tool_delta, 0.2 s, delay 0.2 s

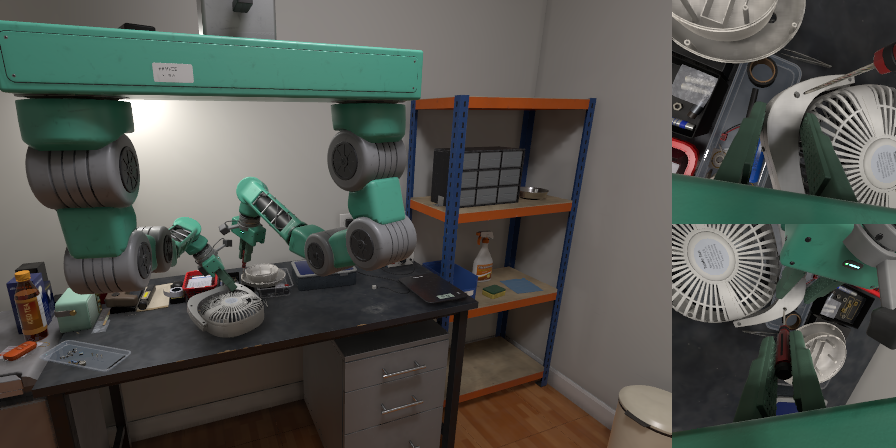R -296 450 1167, -21 96 18, -75 -27 60, 14. L -344 551 1185, 51 84 18, 40 -4 -92, 37. Base. Camera 623, 0 27 96, 100 0 0

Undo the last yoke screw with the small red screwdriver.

R499500505500500500486 L501500499500500500496 B500500500
